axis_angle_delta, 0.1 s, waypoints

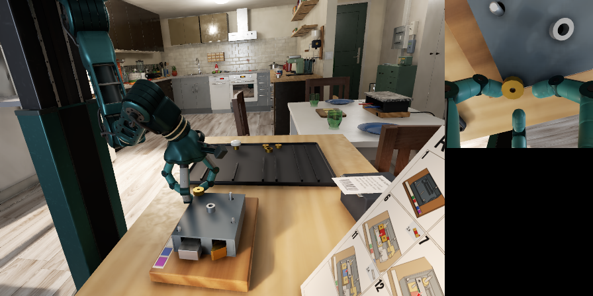R 440 -179 860, 0 0 -100, -65 -76 0, 40, tips 0 -29 136, 24 14 136, -24 14 136. Base. Camera 698 -647 1154, -32 89 -33, 95 32 -7

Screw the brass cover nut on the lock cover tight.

position: 1.5 -1.4 0.0; rotation: -0.91 0.38 -0.16 0.1; gripper: 3.9; thumb: 0.0 0.0 0.0; index: 0.0 0.0 0.1; middle: 0.1 -0.1 -0.1
base: 0.0 0.0 0.0
